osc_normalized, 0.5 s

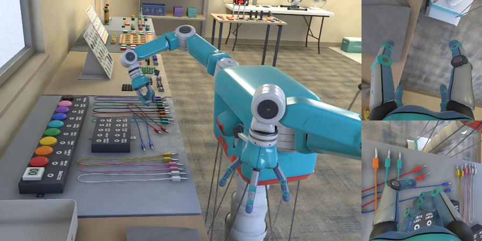R 355 -400 901, -41 41 -82, 70 71 0, 25, tips 0 -24 123, -12 0 96, 0 15 124, 17 0 76. L 234 458 1025, 0 0 -100, -50 -87 0, 126, tips 0 73 123, 73 0 123, 0 -73 123, -73 0 123. Base. Camera 577 1106 1506, -22 -89 -41, -98 21 6

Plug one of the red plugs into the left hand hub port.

[0.008, -0.056, -0.251, 0.173, 0.104, -0.534, 0.59, 0.000, 0.000, 0.000, 0.000, 0.000, 0.000, 0.000, 0.000, 0.000, 0.000, 0.000, 0.000, 0.000, 0.000, 0.000, 0.000, 0.000, 0.000, -1.00, 0.000, 0.000, 0.000, 0.000, 0.000, 0.000, 0.000, 0.000, 0.000, 0.000, 0.000, 0.000, 0.000, 0.000, 0.000]
